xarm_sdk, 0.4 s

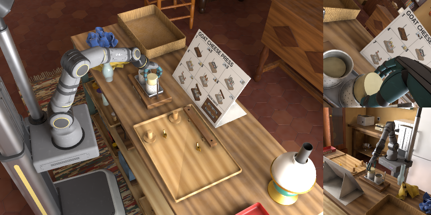R 512 179 928, 0 0 -100, 99 15 0, 51, tips 12 5 105, 18 68 105, 3 68 105. Camera 149 -1021 2084, 22 63 -74, 95 -32 1
arm.set_servo_cartesian([511.6, 179.1, 927.6, 180.0, 0.1, 98.4])
arm.set_gripper_position(538)
arm.move_thumb(12.5, 4.7, 104.9)
arm.move_index(18.0, 68.4, 105.3)
arm.move_middle(2.9, 68.4, 105.3)

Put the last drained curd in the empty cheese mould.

arm.set_servo_cartesian([511.6, 179.2, 916.8, 179.9, 0.1, 98.4])
arm.set_gripper_position(384)
arm.move_thumb(12.8, 18.3, 104.4)
arm.move_index(16.9, 59.5, 104.4)
arm.move_middle(3.2, 63.5, 104.5)
